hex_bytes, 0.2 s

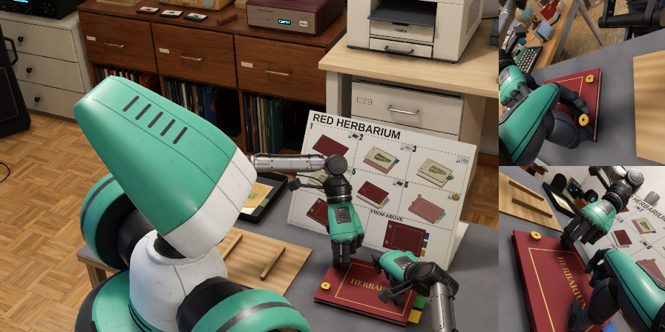R 231 1102 1120, -12 94 32, -34 -34 88, 34, tips 16 12 109, 16 78 108, 6 44 75, -10 40 66, -22 39 60. L 136 1097 1210, 0 100 1, -12 -1 99, 20, tips 15 -29 124, 24 -63 126, 6 -64 126, -10 -43 55, -22 -42 51. Base. Camera 1131, -4 56 83, 100 7 0

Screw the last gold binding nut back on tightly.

80080080080080080099A8008008008008008008008008008008008008008008008008008007FD8032CFAD08028307FF7FA7B98018017BB7F480280E8287FF81A82E800800800
